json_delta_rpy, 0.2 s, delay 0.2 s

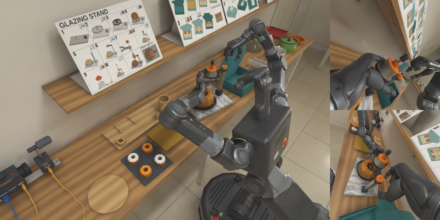R 432 -305 292, 4 6 -100, 58 81 7, 29, tips 15 16 124, 15 76 125, 7 44 74, -10 41 66, -21 39 60. L 472 -168 234, -28 -96 0, -96 28 0, 96, tips 15 8 124, 24 -102 126, 6 -105 124, -10 -40 66, -21 -39 59. Base. Camera -46 829 987, 48 -54 -69, -75 -67 0

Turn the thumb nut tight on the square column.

{"right": {"position": {"x": 1.1, "y": 2.9, "z": -8.1}, "rotation": {"roll": -0.3, "pitch": 0.2, "yaw": 0.1}}, "left": {"position": {"x": -0.3, "y": -0.4, "z": 0.1}, "grip": 0.85, "middle": {"middle_x": 0.4, "middle_y": 1.1, "middle_z": 0.1}}}
